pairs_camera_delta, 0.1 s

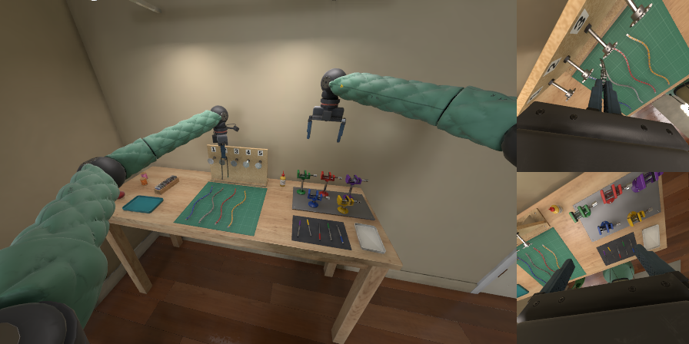R 275 -147 734, 0 88 48, 92 18 -34, 110. L -187 -90 930, 0 87 49, 30 46 -83, 5. Camera 591, 0 -87 -49

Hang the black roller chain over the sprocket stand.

R: position x=+0 y=+0 z=+0 rotation rx=-0.1 ry=-0.1 rz=+0.0 | L: position x=-3 y=-2 z=+3 rotation rx=+0.0 ry=+0.5 rz=+0.5 grip=-5
